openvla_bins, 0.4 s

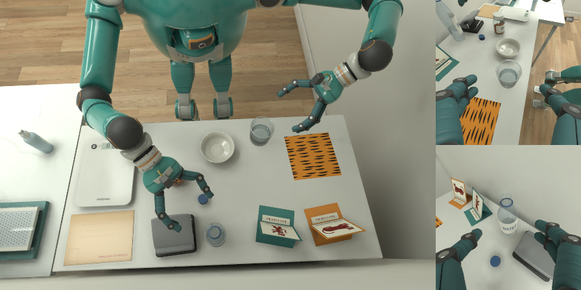R -63 153 607, 56 76 32, -72 64 -26, 89, tips 0 -54 146, 12 53 147, -12 53 147. L 209 -100 724, -68 47 56, -28 -88 39, 105, tips 0 62 146, 12 -60 147, -12 -60 147. Camera 1572, -2 -40 -92

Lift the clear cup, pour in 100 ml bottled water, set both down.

done
